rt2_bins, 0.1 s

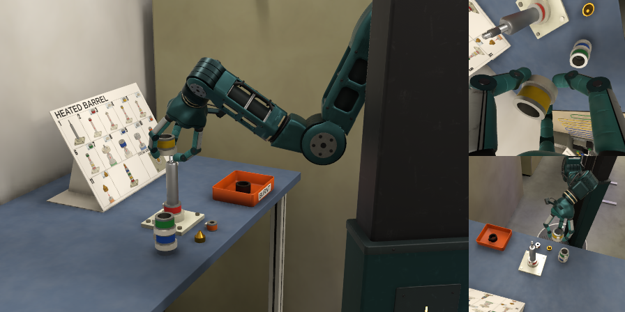R 279 426 229, 23 36 -91, -97 9 -21, 41, tips 0 -34 152, 15 9 147, -30 17 152. Base. Camera -1011 436 652, 94 -11 -32, -12 -99 0

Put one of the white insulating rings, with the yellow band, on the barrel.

0 146 126 129 128 128 118 209 128 128 128 128 128 128 128 128 128 128 128 128
